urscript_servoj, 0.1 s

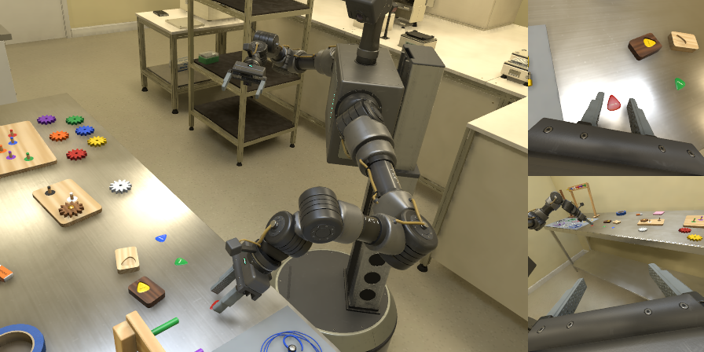R joints 58 49 -38 133 -53 7 -94, 437 -92 138, 16 93 -34, 99 -14 7, 110. L joints -48 67 76 99 -77 -12 -92, 363 735 24, 61 17 -77, 27 -96 0, 41. Torso joints 642. Camera 262 1402 763, 4 -84 -54, -99 -10 8
servoj([1.0047, 0.8570, -0.6562, 2.3270, -0.9256, 0.1164, -1.6492]) # right
rq_move(0) # right
servoj([-0.8437, 1.1773, 1.3268, 1.7290, -1.3411, -0.2165, -1.6043]) # left
rq_move(159) # left
set_torso([0.642])

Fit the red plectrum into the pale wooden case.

servoj([-0.8421, 1.1716, 1.3128, 1.7296, -1.3274, -0.2219, -1.6064]) # left
rq_move(175) # left
